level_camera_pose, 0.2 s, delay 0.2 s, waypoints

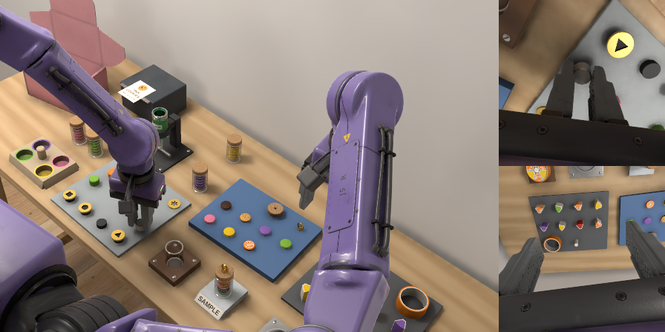R 175 675 615, 0 100 0, -82 0 57, 94. L -155 946 823, 0 100 0, -97 0 26, 21. Base. Camera 983, 5 69 72, 100 -7 0
R544669404500600500418500557094 L461736456500600500403500526021 B500500500

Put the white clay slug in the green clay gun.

L462726461500600500403500526019 B501500500
